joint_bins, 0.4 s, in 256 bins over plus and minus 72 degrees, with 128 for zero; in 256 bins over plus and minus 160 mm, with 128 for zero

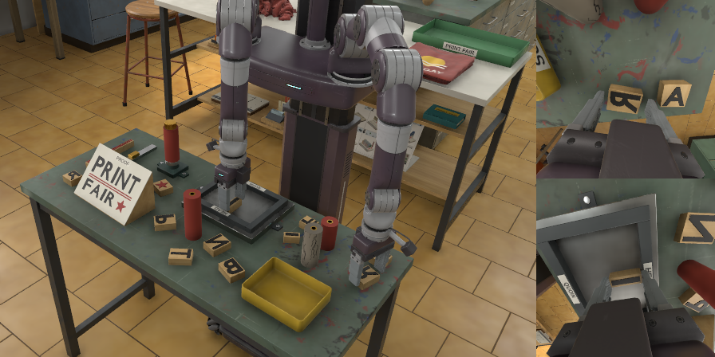R joints -37 57 30 88 2 6 -55, 342 25 54, -1 0 -100, 100 -1 -1, 55. L joints 42 64 27 83 -2 6 -148, 333 437 28, 0 1 -100, -95 32 0, 74. Torso joints 841. Base. Camera 1273 764 937, -69 -46 -56, -59 81 5

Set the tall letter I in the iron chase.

128 129 128 127 128 128 128 122 128 128 128 128 128 128 128 201 128 128 128 128
